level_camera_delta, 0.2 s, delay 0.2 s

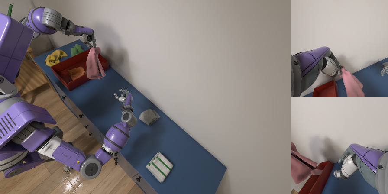R -49 785 519, -73 31 61, 64 0 77, 16, tips 15 25 124, 15 69 125, 6 44 74, -10 40 66. L -202 567 668, 31 95 -6, -67 17 -73, 0, tips 10 -39 125, 17 -52 126, 6 -45 63, -10 -43 56. Base. Camera 1000, 14 83 53, 99 -16 0

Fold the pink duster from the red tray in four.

R500500500500500500501t500500500i500500500m500500500r500500500 Lt507475489i505524488m500500500r500501501 B500500500
